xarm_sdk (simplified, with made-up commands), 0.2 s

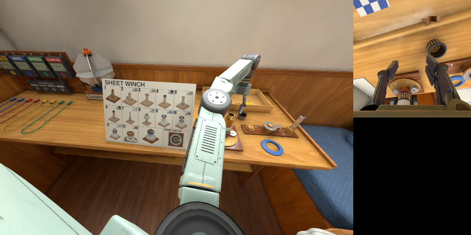R 862 -33 920, -24 -2 -97, 8 -100 0, 66. Base. Camera 232 36 1340, 67 31 -67, 42 -91 0
arm.set_servo_cartesian([862.1, -32.8, 919.8, 179.9, 14.0, 4.6])
arm.set_gripper_position(470)
base.move(0.0, 0.0, 0.0)

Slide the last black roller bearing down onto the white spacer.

arm.set_servo_cartesian([874.5, -71.1, 926.8, 179.9, 7.0, 4.1])
